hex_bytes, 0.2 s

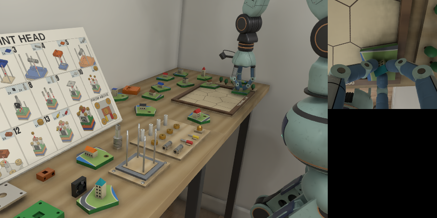R 340 342 1199, 5 100 4, 85 -6 52, 14, tips 0 -16 146, 12 7 145, -13 7 147. Base. Camera 380, 2 36 93, 100 -7 0

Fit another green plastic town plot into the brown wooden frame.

7F880E825800800800FFF800800800800800800800800800800800800
